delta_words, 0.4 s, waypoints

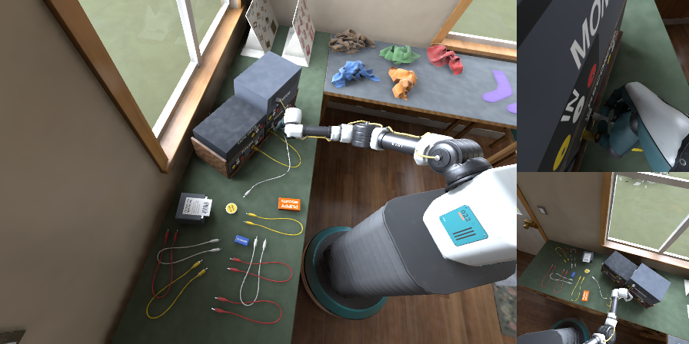R 124 1007 811, -56 83 -1, 58 40 71, 0, tips 16 36 106, 19 57 108, 7 45 63, -10 42 57, -22 42 51. Base. Camera 1054, 3 88 48, 100 -3 0

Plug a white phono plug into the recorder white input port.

R left 10 up 3 away 5 cw 1t505526481i506475479m500500500r500501499l500501500
